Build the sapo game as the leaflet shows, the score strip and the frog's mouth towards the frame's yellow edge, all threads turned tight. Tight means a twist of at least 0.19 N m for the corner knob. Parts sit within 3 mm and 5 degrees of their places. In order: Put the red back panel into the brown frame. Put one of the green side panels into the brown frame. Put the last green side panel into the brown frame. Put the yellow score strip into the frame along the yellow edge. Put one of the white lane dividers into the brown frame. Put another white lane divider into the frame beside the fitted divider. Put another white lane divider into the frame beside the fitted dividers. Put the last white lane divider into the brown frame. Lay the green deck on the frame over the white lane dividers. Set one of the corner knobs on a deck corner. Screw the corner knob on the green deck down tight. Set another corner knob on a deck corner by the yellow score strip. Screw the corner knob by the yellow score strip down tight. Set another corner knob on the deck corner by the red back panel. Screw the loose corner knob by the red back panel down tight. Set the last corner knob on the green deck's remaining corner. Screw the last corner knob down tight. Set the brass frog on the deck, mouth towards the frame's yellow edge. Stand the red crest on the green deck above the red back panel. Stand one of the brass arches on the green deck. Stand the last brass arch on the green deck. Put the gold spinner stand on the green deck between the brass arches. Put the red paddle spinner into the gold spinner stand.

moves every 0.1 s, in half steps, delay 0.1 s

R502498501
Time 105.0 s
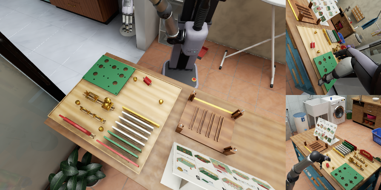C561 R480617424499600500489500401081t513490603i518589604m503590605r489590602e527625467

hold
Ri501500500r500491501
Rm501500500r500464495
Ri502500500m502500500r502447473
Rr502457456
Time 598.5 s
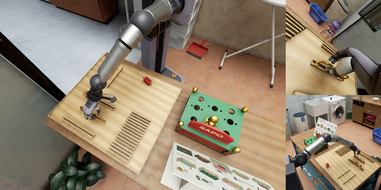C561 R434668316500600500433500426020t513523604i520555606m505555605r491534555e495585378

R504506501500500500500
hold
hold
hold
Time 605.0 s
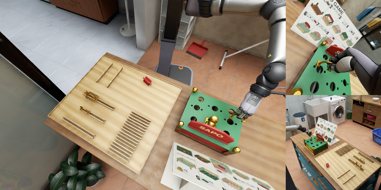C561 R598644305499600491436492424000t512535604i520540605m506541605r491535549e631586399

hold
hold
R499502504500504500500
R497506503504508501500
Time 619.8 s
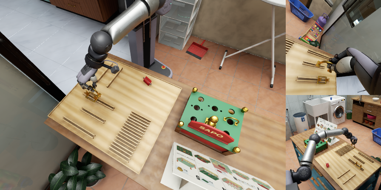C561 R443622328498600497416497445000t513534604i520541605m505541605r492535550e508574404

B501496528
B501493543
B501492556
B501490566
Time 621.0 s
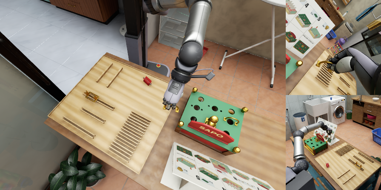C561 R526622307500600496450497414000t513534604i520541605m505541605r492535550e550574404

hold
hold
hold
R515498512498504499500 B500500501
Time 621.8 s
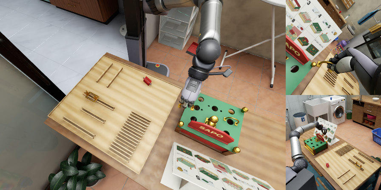C561 R539622310500600495451496413000t513534604i520541605m505541605r492535550e558575408

R598534562496528500500
R591552559496526500500
R575568549496522500500
R551582535
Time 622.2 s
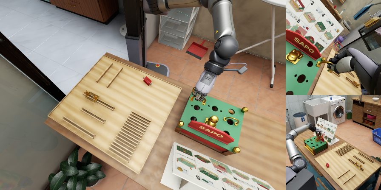C561 R554627319499600493439494421000t513534604i520541605m505541605r492535550e570582417

R528588522
R513578511500504500500e516550504
R504562506
R500538504
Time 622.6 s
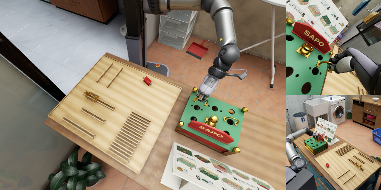C561 R561640323498600491434492425000t513534604i520541605m505541605r492535550e575590420

hold
hold
R499500502
hold
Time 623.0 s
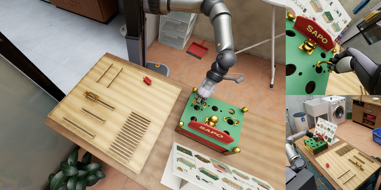C561 R561645323498600492434493425000t513534604i520541605m505541605r492535550e575594420

R499498502
hold
hold
R497496503
hold
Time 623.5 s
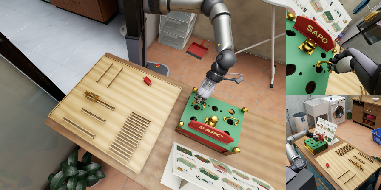C561 R561645323498600492434493425000t513534604i520541605m505541605r492535550e575594420

hold
R497496501
Ri499497499
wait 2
R499506502500502500500t501505499
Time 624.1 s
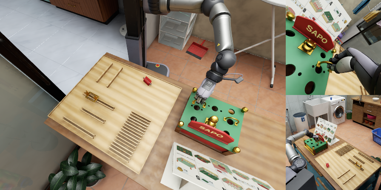C561 R560645323498600492434493425000t513534604i520541605m505541605r492535550e575594420

R499516502498506499500
R499526502498508499500t501506498
R499528502498510499500m500497499
R499528502i499497499
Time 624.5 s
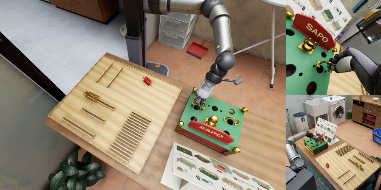C561 R561648323498600491432492427000t513534604i520541605m505541605r492535550e575595420

R499524502m500497498
R499516502
R499508502
hold
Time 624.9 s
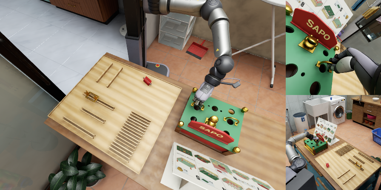C561 R561652323498600491430492429000t513534604i520541605m505540605r492535550e575598419

hold
hold
R499506504
R499512504
R499512504
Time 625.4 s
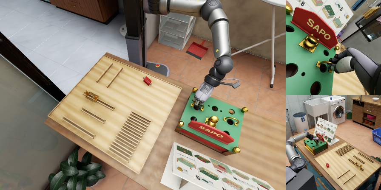C561 R561652323498600491430492429000t513534604i520541605m505540605r492535550e575598419

R499506502
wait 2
Rt500504499m500498499
Rt500501500i500499500m500499500
Rt500499500i500501500m500501500
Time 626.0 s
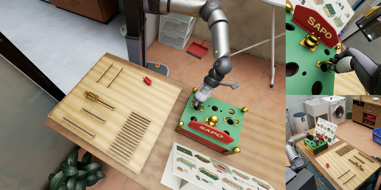C561 R561654323498600491430492429000t513534604i520541605m505540605r492535550e575599419

Rt500498500i500502501m500502500
Rt500497500i501506502m500504500
Rt500496500m500505500
Rt500489500i501516501m500514500r500499503
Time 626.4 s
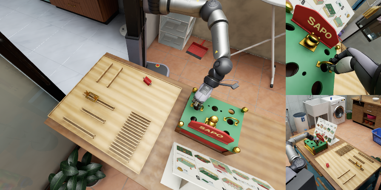C561 R560654323498600491430492429000t512531605i520542606m505542605r492535550e575599419

Rt500481500i500521500m500519500r500499504
Rt500475500i499526499m500526500r500499504
Rt500473500i499523499m500526500r500500503
Rt500479499i499521499m500522500
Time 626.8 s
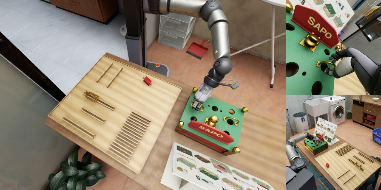C561 R561654323498600491430492429037t512514605i521564607m505562605r492534554e575599419

Rt500489499
hold
hold
hold
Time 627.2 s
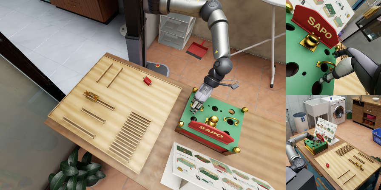C561 R561654323498600491430492429079t512494604i520585606m505584605r492534555e575599419

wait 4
R499496502
R499492502
R499474502
R497452503
R487428506500504500500
R469416509500508500500
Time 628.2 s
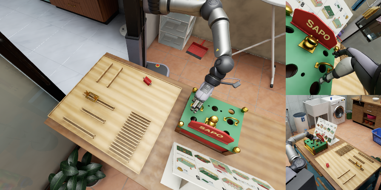C561 R560650323498600491430492429079t512494604i520585606m505584605r492534555e575598419

R434432515500518500500
R397460522503528499500e491476495
R370488527503534499500
R358506528503538499500
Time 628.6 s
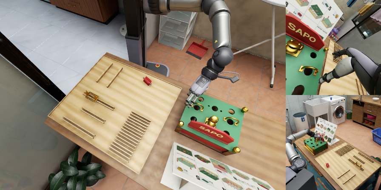C561 R550640325498600491424493436079t512494604i520585606m505584605r492534555e574591420

R353514531503540499500
R353516531501540498500
R353518531501540498500e471502459
R353518531503540499500e466504455
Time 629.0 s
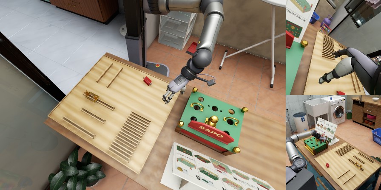C561 R528643329497600493412494453079t512494604i520585606m505584605r492534555e572590416

R353520531503540499500e460510448
R353518531503538499500e453510443
R355518531501538498500
R355518531501538498500
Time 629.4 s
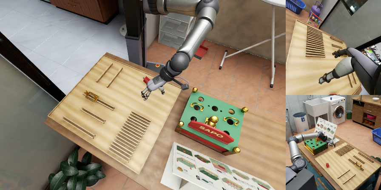C561 R505646333497600495404496473079t512494604i520585606m505584605r492534555e566591409

R355518531501540498500
R353520531503540499500
R353520531503540499500
R353520531503540499500
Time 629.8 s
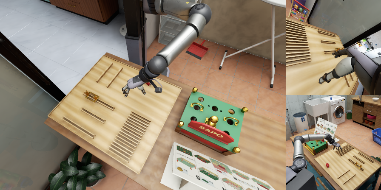C561 R482649337497600497400497493079t512494604i520585606m505584605r492534555e556592399

R353518531501540498500
R354518529501538498500
R355518530501538498500
R355518531501538498500
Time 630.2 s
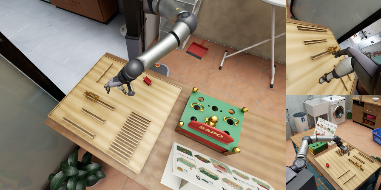C561 R459652341498600498401499515079t512494604i520585606m505584605r492534555e541595390

R355518531501540498500
R355518531501540498500
R357522530501538498500
R367526528501534498500
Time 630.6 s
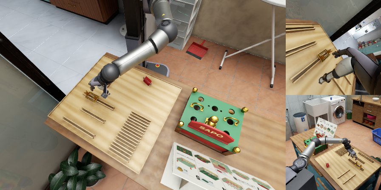C561 R436655345499600500406500535079t512494604i520585606m505584605r492534555e522599384

R399536523501526498500
R436542516500518500500
R471534508
R490520503
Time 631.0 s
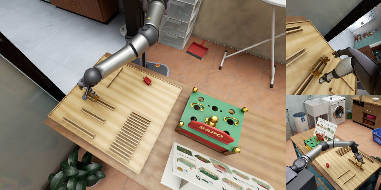C561 R421661348500600500412500548079t512494604i520585606m505584605r492534555e501605385

hold
hold
hold
hold
hold
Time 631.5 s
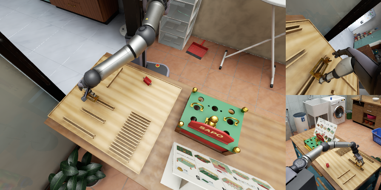C561 R420663348500600500413500549079t512494604i520585606m505584605r492534555e499606386

R503498503
R506498502
R507498503
hold
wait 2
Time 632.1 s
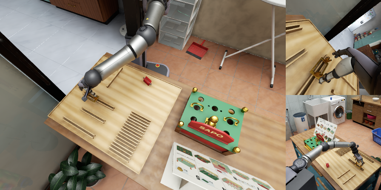C561 R420663348500600500413500549079t512494604i520585606m505584605r492534555e499606386

hold
R501510503
R501522503
R502534501
R502540501
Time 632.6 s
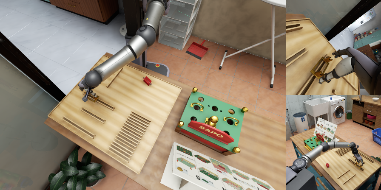C561 R420664348500600500413500549079t512494604i520585606m505584605r492534555e499606386

R502538501500500500500
R504534501
R504522501
hold
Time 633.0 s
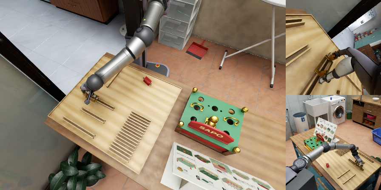C561 R420671348500600500413500549079t512494604i520585606m505584605r492534555e497607386

hold
hold
Ri500499499
hold
Rt500504500i500498499m500496500
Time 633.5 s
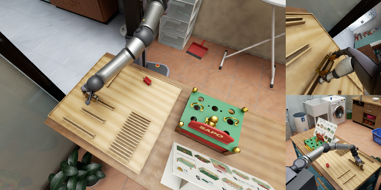C561 R420672348500600500413500549079t512494604i520585606m505584605r492534555e496607386

Rt500505500i500494500m500495500
Ri500493501m500495500
Rt500504500i500493501m500495500
Rt500505500i500498500m500495500
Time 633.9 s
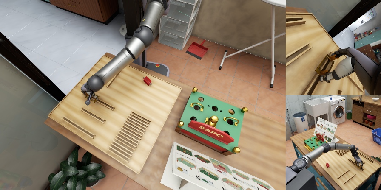C561 R420672348500600500413500549069t512498605i520579605m505580605r492534555e496607386

Ri500501500m500495500
Rt500501500i500501500m500499500
Rt500506501i500497500m500497500
Rt500512501i499494501m500494500r500500497
Rt500515500i499493500m500492499
